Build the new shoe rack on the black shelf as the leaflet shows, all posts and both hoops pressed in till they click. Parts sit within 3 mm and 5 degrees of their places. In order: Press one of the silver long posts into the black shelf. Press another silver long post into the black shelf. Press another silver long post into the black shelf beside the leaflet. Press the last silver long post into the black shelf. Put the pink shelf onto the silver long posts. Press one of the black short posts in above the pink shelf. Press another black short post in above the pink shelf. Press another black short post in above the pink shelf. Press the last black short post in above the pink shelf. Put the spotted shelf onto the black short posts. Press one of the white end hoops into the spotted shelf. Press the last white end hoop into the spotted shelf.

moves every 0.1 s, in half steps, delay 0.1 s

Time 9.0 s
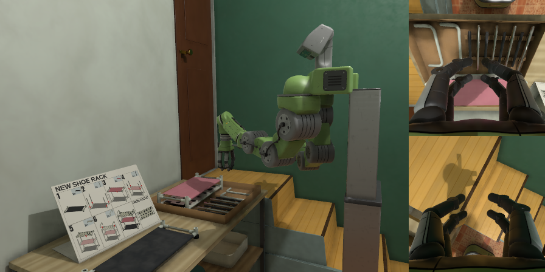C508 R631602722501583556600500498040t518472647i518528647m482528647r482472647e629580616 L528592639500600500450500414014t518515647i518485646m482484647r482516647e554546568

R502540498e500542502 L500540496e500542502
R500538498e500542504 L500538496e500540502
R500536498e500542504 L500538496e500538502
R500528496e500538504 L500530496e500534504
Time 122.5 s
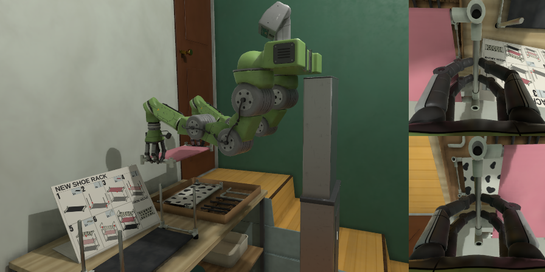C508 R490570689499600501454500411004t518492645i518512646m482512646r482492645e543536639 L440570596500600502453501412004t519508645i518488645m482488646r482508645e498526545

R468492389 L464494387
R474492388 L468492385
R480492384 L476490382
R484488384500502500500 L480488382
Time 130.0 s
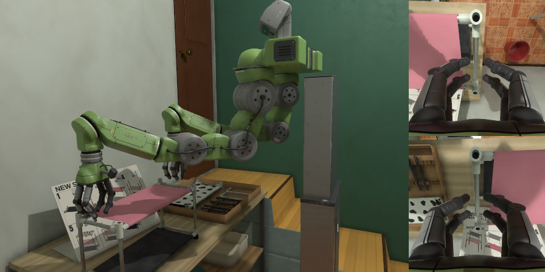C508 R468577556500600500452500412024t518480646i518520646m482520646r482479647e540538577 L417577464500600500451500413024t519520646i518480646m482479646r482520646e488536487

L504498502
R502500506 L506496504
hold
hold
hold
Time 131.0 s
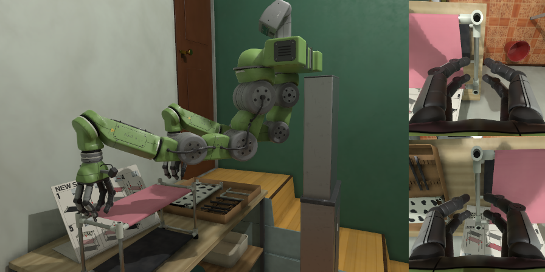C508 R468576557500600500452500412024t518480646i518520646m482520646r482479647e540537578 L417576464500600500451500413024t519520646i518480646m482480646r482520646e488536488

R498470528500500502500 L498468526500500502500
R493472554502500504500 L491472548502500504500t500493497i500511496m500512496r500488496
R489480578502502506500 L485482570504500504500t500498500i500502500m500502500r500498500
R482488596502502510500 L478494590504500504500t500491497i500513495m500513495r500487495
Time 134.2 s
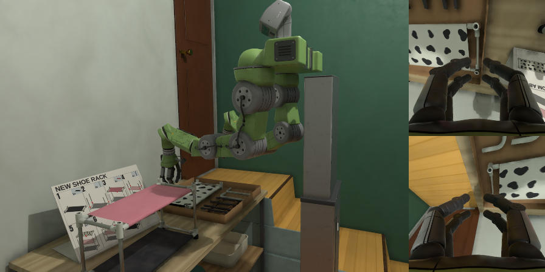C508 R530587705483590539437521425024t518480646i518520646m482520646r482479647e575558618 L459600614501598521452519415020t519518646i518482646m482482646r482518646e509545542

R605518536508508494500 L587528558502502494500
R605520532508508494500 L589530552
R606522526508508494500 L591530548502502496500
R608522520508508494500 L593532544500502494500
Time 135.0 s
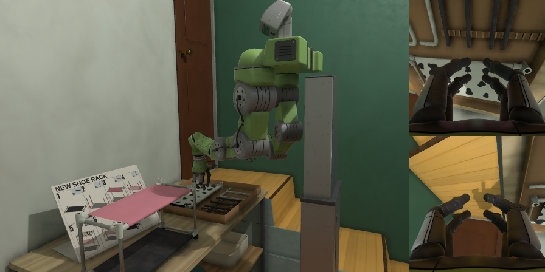C508 R575597716495587549431532435024t518480646i518520646m482520646r482479647e587564613 L498614634508598520451521415020t519518646i518482646m482482646r482518646e523549550

R578524495502506494500 L572530515498502496500
R554516495502506494500 L550520509
R532510495 L530510507
L514504500500500498500
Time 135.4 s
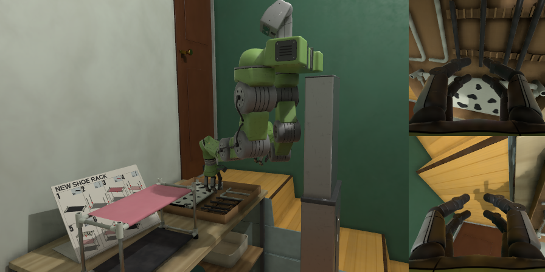C508 R590601716500587550429535439024t518480646i518520646m482520646r482479647e590566610 L511619637510598518451521416020t519518646i518482646m482482646r482518646e528550552

R504498498
hold
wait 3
R500496496 L498498496
R498496494 L498498494
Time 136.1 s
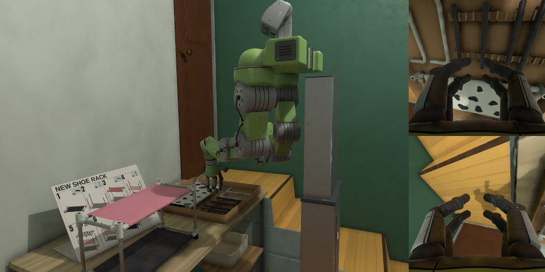C508 R591602716500586550429536439024t518480646i518520646m482520646r482479647e590567609 L512620637511598518451521416020t519518646i518482646m482482646r482518646e529550553

hold
hold
hold
B499498500
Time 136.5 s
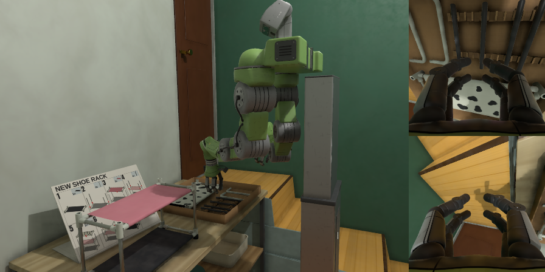C508 R591602715501586550429536439024t518480646i518520646m482520646r482479647e590567609 L512620637511598518451521416020t519518646i518482646m482482646r482518646e529551552

B492491501
B482479503
B473469504
B469465503
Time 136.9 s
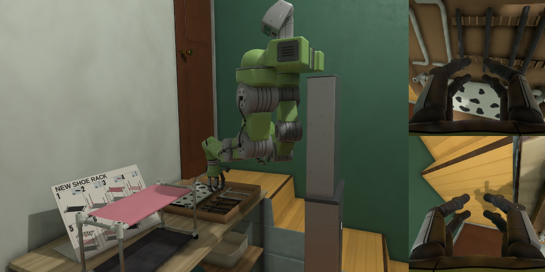C508 R595601717501586551430537439024t518480646i518520646m482520646r482479647e595567611 L517620639511598518451522415020t519518646i518482646m482482646r482518646e533551554

B472468503
B481478502
hold
hold
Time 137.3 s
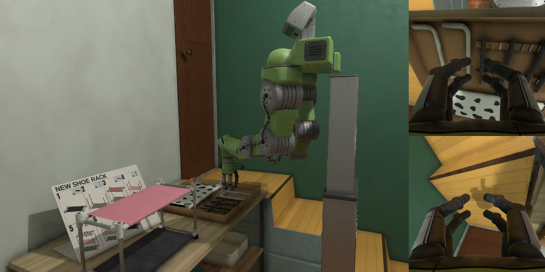C508 R613602724499587550429535438024t518480646i518520646m482520646r482479647e610567617 L534619645509598518451520415020t519518646i518482646m482482646r482518646e549551560

hold
hold
hold
hold
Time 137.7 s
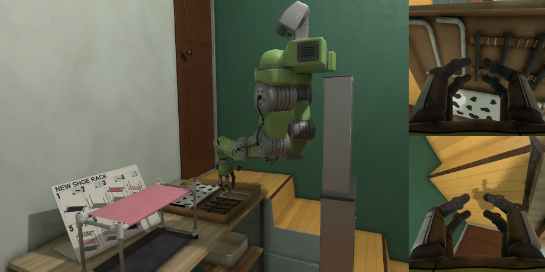C508 R607601722500586550430536438024t518480646i518520646m482520646r482479647e610567616 L529620643511598518452522415020t519518646i518482646m482482646r482518646e549551559

hold
hold
hold
hold
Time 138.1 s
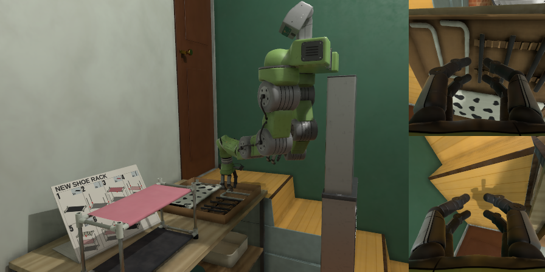C508 R610602723500587550430535438024t518480646i518520646m482520646r482479647e610567617 L532620644510598518452521415020t519518646i518482646m482482646r482518646e549551560

Re500508504 L496506496e498510502
L496514496
L494524496
L492526498
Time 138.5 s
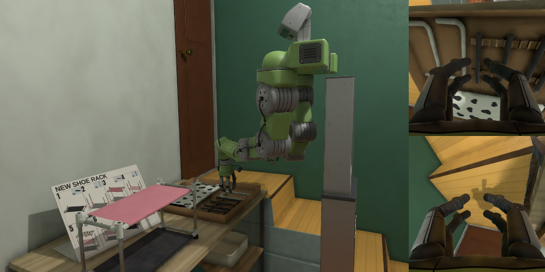C508 R609601723500586550430536438024t518480646i518520646m482520646r482479647e610568617 L530622643511598518452521415020t519518646i518482646m482482646r482518646e549552559

L494528498
L496520496
L500510496
L502502498
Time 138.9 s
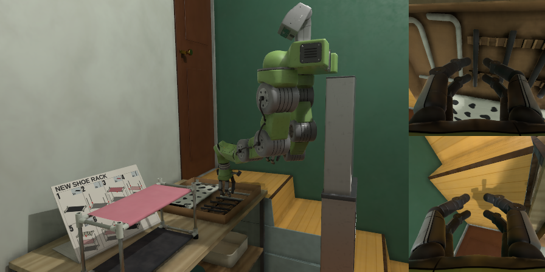C508 R609602723500586550430536438024t518480646i518520646m482520646r482479647e610568617 L529627644511598518452521415020t519518646i518482646m482482646r482518646e548553560

hold
hold
hold
hold
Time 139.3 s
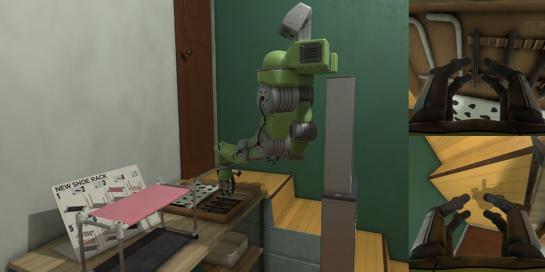C508 R609602723500586550430536438024t518480646i518520646m482520646r482479647e610568617 L529627644510598518452521415020t519518646i518482646m482482646r482518646e548554560

L502506500
L504516502
L506524504
L506526504
L506526504
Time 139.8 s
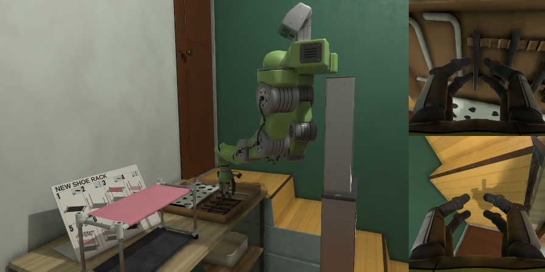C508 R609601723500586550430536438024t518480646i518520646m482520646r482479647e610568617 L530631645511598518452521415020t519518646i518482646m482482646r482518646e548554562

L506524502
L504518500
L502514500
hold
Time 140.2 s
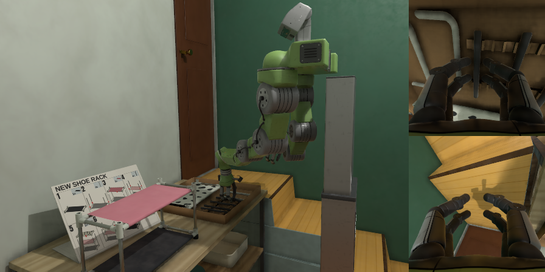C508 R609602723500586550430536438024t518480646i518520646m482520646r482479647e610568617 L531636646511598518452521415020t519518646i518482646m482482646r482518646e548555563

hold
hold
L500500496500502500500
Lt500498500i500502500m500502500r500498500
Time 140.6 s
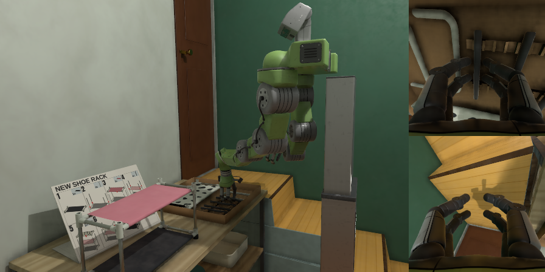C508 R609602723500586550430536438024t518480646i518520646m482520646r482479647e610568617 L531637646510598518452521415020t518518646i518482646m482482646r482518646e548555564

Lt500496500i500505500m500505500r500495500
hold
Lt500496500i500505500m500505500r500495500
Lt500496500i500505500m500505500r500495500
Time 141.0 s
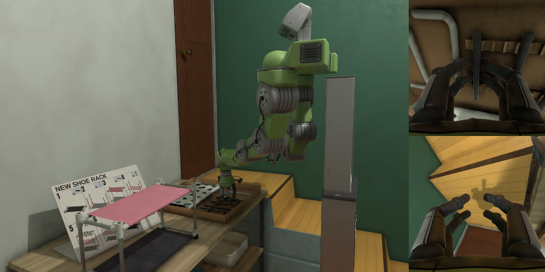C508 R609602723500586550430536438024t518480646i518520646m482520646r482479647e610568617 L531637646511598518451521415012t519514646i518486646m482486647r482514646e548555564

Lt500496500i500505500m500505500r500495500
Lt499500500i500501500m500501500r500499500
Lt500497498i500506497m500506497r500494497
Lt500493497i500511495m500511495r500489495
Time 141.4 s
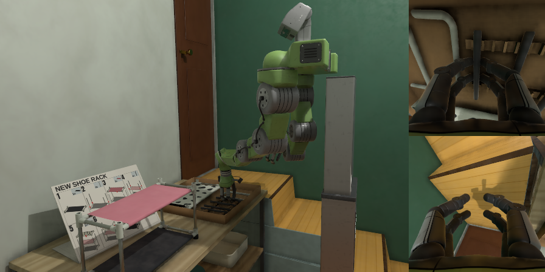C508 R609602723500586550430536438024t518480646i518520646m482520646r482479647e610568617 L531637646511598518451521415009t518513647i518487647m482487647r482512647e548555564

Lt500491496i500514494m500514494r500487494
L502496498i500513495
L500490498
L500484496i500512495
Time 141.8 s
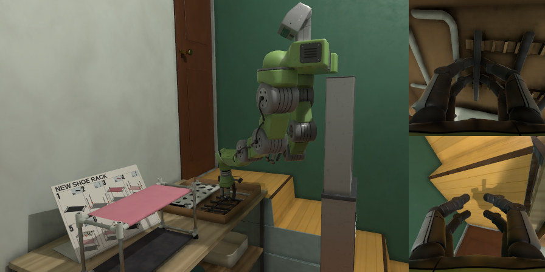C508 R609602723500586550430536438024t518480646i518520646m482520646r482479647e610568617 L531637646511598518451521415006t518511646i518489646m482489646r482511646e548555564

L496472494502498500500
L488460496504494500500
L474452496506488498500
L462452495508482496500
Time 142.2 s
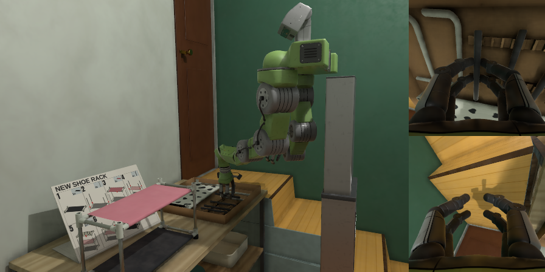C508 R609602723500586550430536438024t518480646i518520646m482520646r482479647e610568617 L529630646510597520454522414006t518511646i518489646m482489646r482511646e548554562

L446456497512474496500
L436460497516470494500
L430462497518468494500
L430462495518466494500
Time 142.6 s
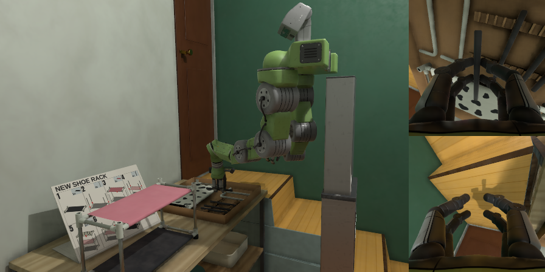C508 R609602723500586550430536438024t518480646i518520646m482520646r482479647e610568617 L517622646509595531471532410006t518511646i518489646m482489646r482511646e545554557

L430464489516464494500
L428462485516466494500
L426464481518466494500
L426464479518466492500
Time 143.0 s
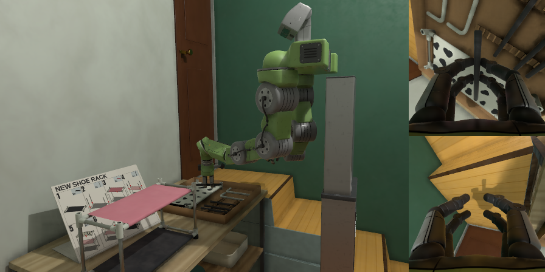C508 R609602723500586550430536438024t518480646i518520646m482520646r482479647e610568617 L502614644504590544496544410006t518511646i518489646m482489646r482511646e541554552

L426464475518466492500
L426464473516466494500
L429462469516466494500
L429460465518466492500
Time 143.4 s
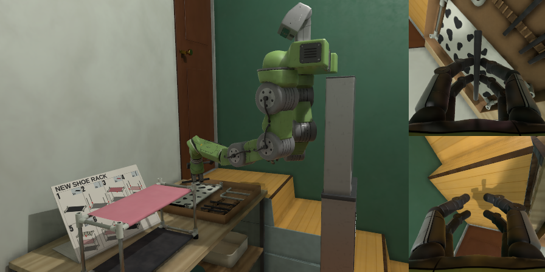C508 R609602723500586550430536438024t518480646i518520646m482520646r482479647e610568617 L486606640496584555520554418006t518511646i518489646m482489646r482511646e538554546

L429462461518466492500
L427460459518466492500
L429462455518466494500
L429460451520468494500
